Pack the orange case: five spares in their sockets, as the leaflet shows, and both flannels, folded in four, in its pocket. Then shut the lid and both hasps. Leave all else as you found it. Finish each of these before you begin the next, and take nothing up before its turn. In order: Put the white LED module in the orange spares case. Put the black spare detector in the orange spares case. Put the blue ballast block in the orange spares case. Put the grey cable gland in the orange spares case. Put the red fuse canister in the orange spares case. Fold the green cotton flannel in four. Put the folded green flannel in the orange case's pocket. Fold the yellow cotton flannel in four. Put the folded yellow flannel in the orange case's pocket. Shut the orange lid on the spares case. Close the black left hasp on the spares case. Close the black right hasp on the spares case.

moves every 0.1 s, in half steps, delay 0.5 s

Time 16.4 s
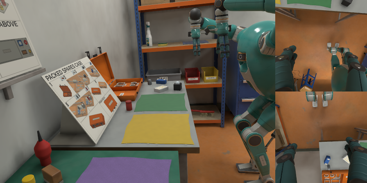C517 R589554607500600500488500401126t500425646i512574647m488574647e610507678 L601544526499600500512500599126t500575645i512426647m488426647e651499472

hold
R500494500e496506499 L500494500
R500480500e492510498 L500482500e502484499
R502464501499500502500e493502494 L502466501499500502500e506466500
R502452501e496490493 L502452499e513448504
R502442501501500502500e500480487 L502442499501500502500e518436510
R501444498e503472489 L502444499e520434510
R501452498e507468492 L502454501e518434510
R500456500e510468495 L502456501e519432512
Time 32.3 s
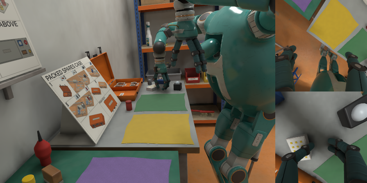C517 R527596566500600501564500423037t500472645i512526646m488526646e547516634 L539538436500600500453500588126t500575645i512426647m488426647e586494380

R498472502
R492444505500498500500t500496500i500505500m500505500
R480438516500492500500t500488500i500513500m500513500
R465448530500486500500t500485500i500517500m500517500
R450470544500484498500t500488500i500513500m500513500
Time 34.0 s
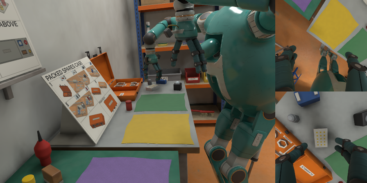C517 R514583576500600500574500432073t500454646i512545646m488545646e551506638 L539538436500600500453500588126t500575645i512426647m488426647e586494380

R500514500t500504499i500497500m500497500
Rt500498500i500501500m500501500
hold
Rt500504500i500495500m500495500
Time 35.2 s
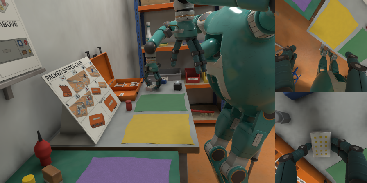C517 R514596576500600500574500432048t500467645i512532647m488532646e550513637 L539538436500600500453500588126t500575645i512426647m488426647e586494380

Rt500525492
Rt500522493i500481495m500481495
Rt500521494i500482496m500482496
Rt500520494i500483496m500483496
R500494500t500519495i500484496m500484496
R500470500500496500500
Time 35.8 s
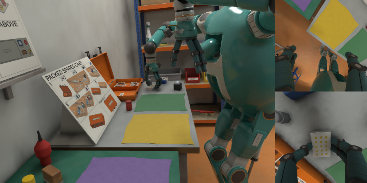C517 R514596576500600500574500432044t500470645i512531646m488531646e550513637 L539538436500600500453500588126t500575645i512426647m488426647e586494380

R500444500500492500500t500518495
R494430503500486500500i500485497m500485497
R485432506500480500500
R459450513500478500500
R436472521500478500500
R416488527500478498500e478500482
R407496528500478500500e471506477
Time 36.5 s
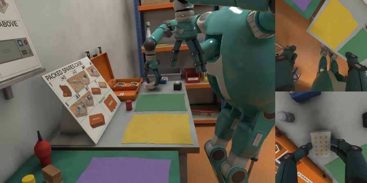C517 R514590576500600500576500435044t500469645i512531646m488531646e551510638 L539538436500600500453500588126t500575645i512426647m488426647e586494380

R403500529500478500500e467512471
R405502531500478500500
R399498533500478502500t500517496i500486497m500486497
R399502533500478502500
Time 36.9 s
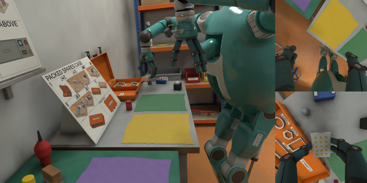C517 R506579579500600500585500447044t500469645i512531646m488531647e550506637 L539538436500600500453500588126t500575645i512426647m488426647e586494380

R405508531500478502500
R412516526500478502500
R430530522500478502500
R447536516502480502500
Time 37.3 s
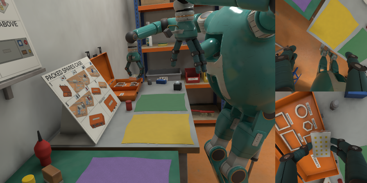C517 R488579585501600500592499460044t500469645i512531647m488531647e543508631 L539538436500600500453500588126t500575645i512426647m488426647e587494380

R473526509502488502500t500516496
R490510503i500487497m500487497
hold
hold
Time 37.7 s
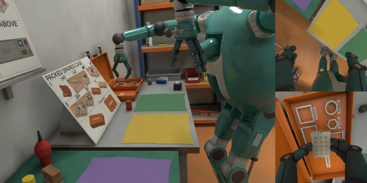C517 R465580592501600499597499477045t500469645i512531646m488531647e533513620 L539538436500600500453500588126t500575645i512426647m488426647e586494380

R498516500
R496530498500498500500
R498534498
R500526500t500512497i500490498m500490498
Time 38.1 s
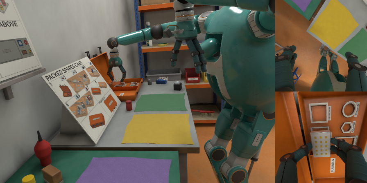C517 R458585594501600500599499487045t500469645i512531646m488531647e529516613 L539538436500600500453500588126t500575645i512426647m488426647e586494380

R502520500t500504499i500497499m500497499
R502516500t500499500i500501500m500501500
R502508500t500498500i500502500m500502500
Rt500497500i500503500m500503500
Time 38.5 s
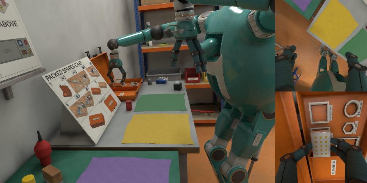C517 R458589594500600500599499487045t500469645i512531646m488531647e529518612 L539538436500600500453500588126t500575645i512426647m488426647e587494380

R502498500t500497500i500503500m500504500
Rt500497500m500503500
Rt500497500
hold
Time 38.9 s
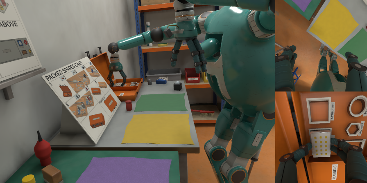C517 R458594594500600500599500488047t500468645i512532647m488532646e529521611 L539538436500600500453500588126t500575645i512426647m488426647e587494380

hold
R500466500500506500500t500491500i500506500m500506500
R502434498502516500500t500490500e502460514
R511432495504538500500t500494500e504458518
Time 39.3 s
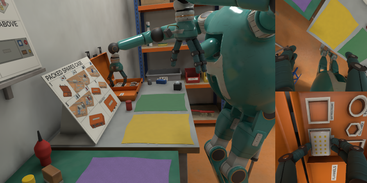C517 R458594594500600500599500488052t500465645i512535647m488535647e529521612 L539538436500600500453500588126t500575645i512426647m488426647e587494380

R525456491506558497500t500499500m500502500e508472521
R543476487506568497500t500502500e517480530
R560494481506570499500
R568498478506570501500
R572502478506570499500
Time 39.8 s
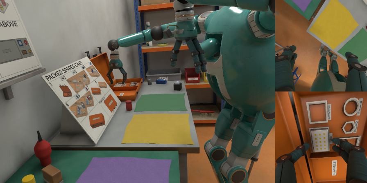C517 R458586594500600500598500482064t500458645i512539647m488539647e529517613 L538538436500600500453500588126t500575645i512426647m488426647e586494380

R570500478508572499500
R568500476508570501500
R570500476508570503500
R570502478508570503500
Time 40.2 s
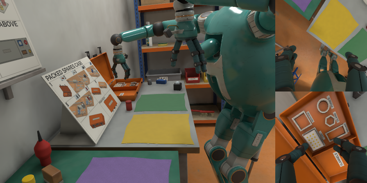C517 R465580592502600504583501445067t500457645i512541646m488541647e533512620 L539538436500600500453500588126t500575645i512426647m488426647e586494380

R568502476508570503500e514490515
R568500476509570505500e509488509
R570500476509570507500
R570502476509570507500
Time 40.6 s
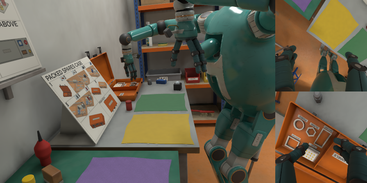C517 R482580586503600509539507408066t500458645i512541646m488541647e538510626 L539538436500600500453500588126t500575645i512426647m488426647e586494380

R568502476509570507500
R566500479511570507500
R568500478511570507500
R570500476511568509500
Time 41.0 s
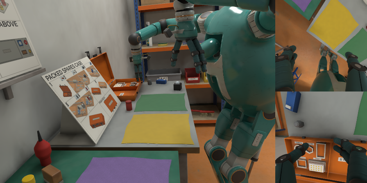C517 R497580581505599513489514402066t500458645i512541646m488541647e541508630 L539538436500600500453500588126t500575645i512426647m488426647e586494380

R568502478511568511500
R568502476511568511500
R570500476511568513500e487506487
R568500476513568513500
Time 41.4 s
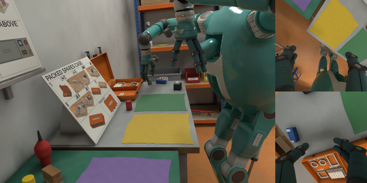C517 R512581577507598518441519421066t500458645i512541646m488541647e542509631 L539538436500600500453500588126t500575645i512426647m488426647e586494380

R568500476513570513500
R570502476512570515500
R570502478514568515500
R564502479514562515500
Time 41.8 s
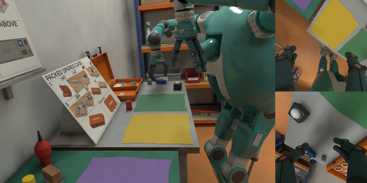C517 R527581572509597522409517462066t500458645i512541646m488541647e541511630 L539538436500600500453500588126t500575645i512426647m488426647e586494380

R539500488509540509500
R512500497
hold
R500500500
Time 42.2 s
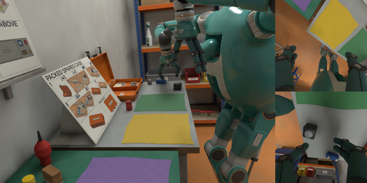C517 R542581566511596526401508513066t500458645i512541646m488541647e537514625 L539538436500600500453500588126t500575645i512426647m488426647e586494380

R500502498t500504500i500496500m500496500
R500518496498498500500t500505500i500495500m500495500
R500536496t500505500i500495500m500495500
R500544498t500504500
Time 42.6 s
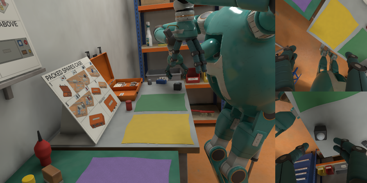C517 R551581564513595529409500541066t500458645i512541646m488541647e534518621 L539538436500600500453500588126t500575645i512426647m488426647e586494380

R500542498t500512498i500491499m500491499
R500532500t500504500i500496500m500496500
R500524500t500498500i500501500m500501500
R500512500
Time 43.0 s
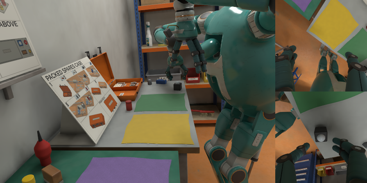C517 R551583563513595528409500540059t500461645i512537647m488538647e534519621 L539538436500600500453500588126t500575645i512426647m488426647e586494380

R500504500m500503500
hold
Rt500509500i500491500m500491500
Rt500504500i500497500m500497500
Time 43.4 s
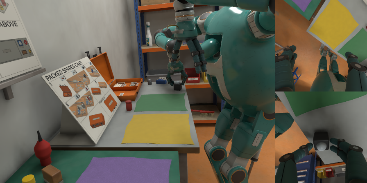C517 R551591563513595528409500540046t500469645i512531646m488532646e535524620 L539538436500600500453500588126t500575645i512426647m488426647e586494380

Rt500514497i500490498m500490498
Rt500504500i500495500m500495500
Rt500503501
Rt500507499i500494499m500494499
Rt500520493i500485496m500485496
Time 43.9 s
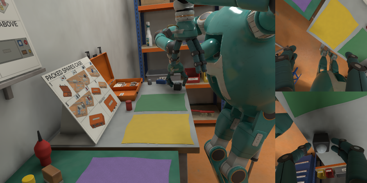C517 R551592563513595528408500540051t500466645i512534646m488534646e535525620 L539538436500600500453500588126t500575645i512426647m488426647e586494380

Rt500529487i500478492m500478492
Rt500526489i500480494m500480494
Rt500526490i500479494m500479494
Rt500525491
hold
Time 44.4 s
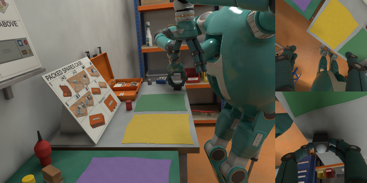C517 R551592563513595528408500540039t500472645i512528647m488528647e535525620 L539538436500600500453500588126t500575645i512426647m488426647e586494380

Rt500524491i500480494m500480494
R489488507498492500500
R470466517496482500500t500523492i500481495m500481495
R451450530494470499500
R436446537490458499500
R426448542490450499500t500522492i500482494m500482494
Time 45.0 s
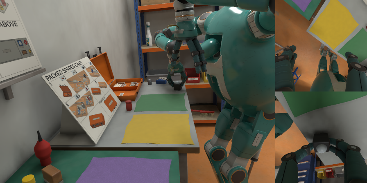C517 R551592563513595528408500540036t500474644i512527646m488527646e535525620 L539538436500600500453500588126t500575645i512426647m488426647e586494380

R423454547492448499500i500482495m500482495
R417464549492448501500t500521493i500483495m500483495
R411478550494448501500
R409490552496448500500e533470525
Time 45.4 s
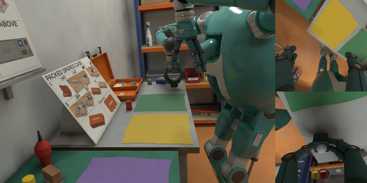C517 R545586567509596527404502528036t500474645i512527646m488527646e537518625 L539538436500600500453500588126t500575645i512426647m488426647e586494380

R405496555496446502500
R404498557496446504500t500520493i500484495m500484495
R404500557498446504500
R402498557501446506500
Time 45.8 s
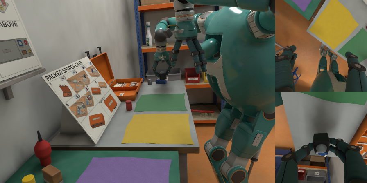C517 R528576576500598521400502491036t500474645i512527646m488527646e547505635 L539538436500600500453500588126t500575645i512426647m488426647e586494380

R401500555501448506500
R403500555501448506500
R404500557503446508500
R406502557505448510500
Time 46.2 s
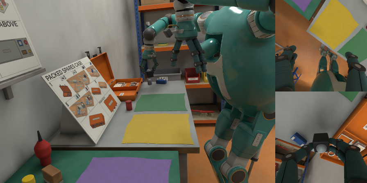C517 R508575588492598516411500454036t500474645i512527646m488527646e553501639 L539538436500600500453500588126t500575645i512426647m488426647e586494380

R405510553505448510500
R416522545507448509500e476518483
R435538535509448509500
R458534523507460509500
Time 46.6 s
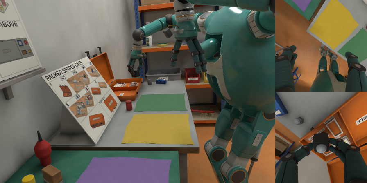C517 R486575600483598511435498424036t500474645i512527646m488527646e553502639 L539538436500600500453500588126t500575645i512426647m488426647e586494380

R485520510505480506500
hold
hold
hold
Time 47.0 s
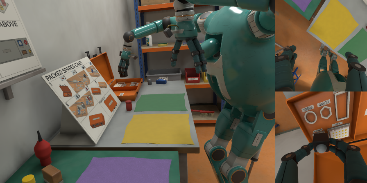C517 R466578612474596506469498405036t500474645i512527646m488527646e549506636 L539538436500600500453500588126t500575645i512426647m488426647e586494380

R500502500
R500504500
R502516498
R504530496
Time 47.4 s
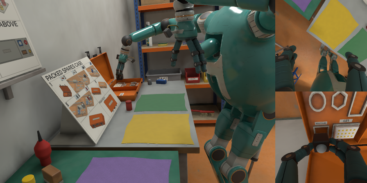C517 R460582615469595504487500401036t500474645i512527646m488527646e548508635 L539538436500600500453500588126t500575645i512426647m488426647e586494380

R502532496
R500526498
R500522500
R500520500t500516495i500488497m500488497
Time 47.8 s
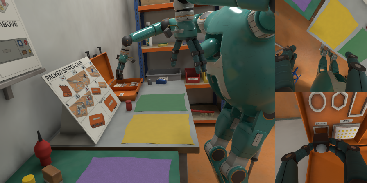C517 R461583615469595504487500401036t500474645i512527646m488527646e548508635 L539538436500600500453500588126t500575645i512426647m488426647e586494380

R500512500t500505499i500496499m500496499
R502504500t500499500i500501500m500501500
R502500500t500498500i500502500m500502500
Rt500497500i500503500m500503500
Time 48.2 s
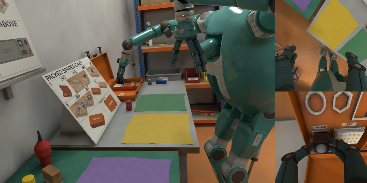C517 R461589615469595504487500401036t500474645i512527646m488527646e547511635 L539538436500600500453500588126t500575645i512426647m488426647e586494380

hold
hold
Rt500498500i500501500
Rm500501500
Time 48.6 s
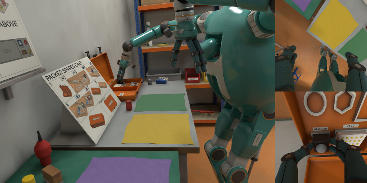C517 R461591615469595504487500401039t500472645i512528646m488528646e547513634 L539538436500600500453500588126t500575645i512426647m488426647e586494380

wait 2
R500464500498504496500t500496500i500504500m500504500
R508432499495506494500
R540440496495510492500
R578474492495512489500
R597492489494514487500
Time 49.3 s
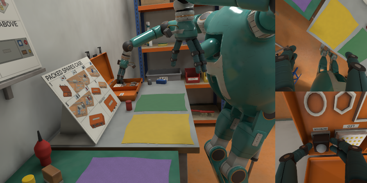C517 R461591615469595504487500401045t500468645i512531646m488531646e547513634 L539538436500600500453500588126t500575645i512426647m488426647e586494380

R605500488494514487500
R607502486494514487500e551460527
R609502486494516487500
R607500486496516486500
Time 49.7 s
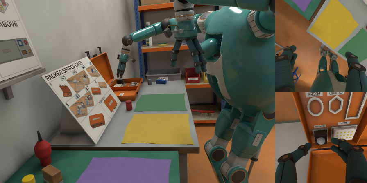C517 R465582614473596503483499402052t500465645i512534646m488534646e549507637 L539538436500600500453500588126t500575645i512426647m488426647e586494380

R607500488496514484500
R605502488496514484500
R607502488496516486500
R607500488496514486500
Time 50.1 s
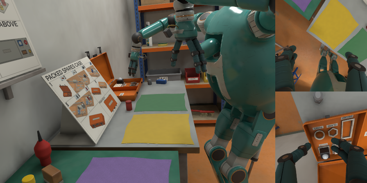C517 R487581612482598502472497404053t500465645i512534646m488535646e561500643 L539538436500600500453500588126t500575645i512426647m488426647e586494380

R599500489496514486500
R562502493
hold
R500500500500500498500
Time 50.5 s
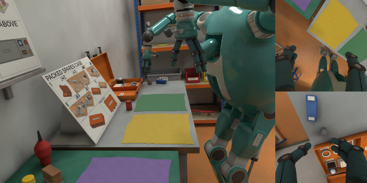C517 R511581609492600501461498408053t500465645i512534646m488535646e572492647 L539538436500600500453500588126t500575645i512426647m488426647e586494380

hold
hold
R500524496
R499546494500502500500t500504500i500496500m500496500
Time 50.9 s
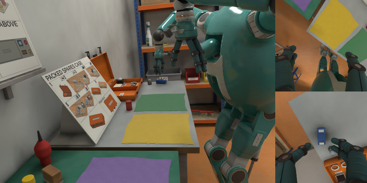C517 R530581606499600500452499412053t500465645i512534646m488535646e581486648 L539538436500600500453500588126t500575645i512426647m488426647e586494380

R500552496i500495500m500495500
R500546498t500504500
R500538498t500503500
R500526500t500512497i500491498m500491498
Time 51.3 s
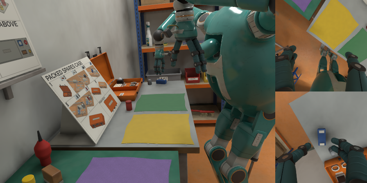C517 R531581606500600500452500412053t500465645i512534646m488535646e581486648 L539538436500600500453500588126t500575645i512426647m488426647e586494380

R500514500t500503500i500497500m500497500
Rt500509498i500492499m500492499
Rt500495502i500503501m500503501
Rt500501502i500498501m500498501
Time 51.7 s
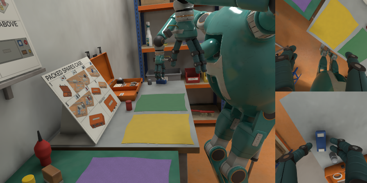C517 R531590606501600500451500413047t500468645i512531646m488531646e576491648 L539538436500600500453500588126t500575645i512426647m488426647e586494380

Rt500502502i500497501m500497501
hold
Rt500504500i500495500m500495500
Rt500507498i500495499m500495499
